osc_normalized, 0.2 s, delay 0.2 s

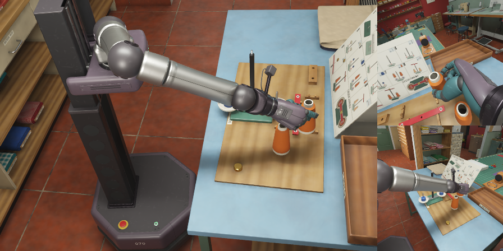R 690 -260 167, 54 57 -62, 72 -69 0, 26, tips 15 18 124, 16 73 125, 6 45 63, -10 42 56, -22 42 51. Base. Camera 465 -1248 1186, -10 68 -73, 99 3 -11

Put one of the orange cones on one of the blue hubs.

[-0.153, 0.235, 0.117, 0.009, -0.003, 0.247, 0.78, 0.000, 0.000, 0.000, 0.000, 0.000, 0.000, 0.000, 0.000, 0.000, 0.000, 0.000, 0.000, 0.000, 0.000, 0.000, 0.000, 0.000, 0.000]
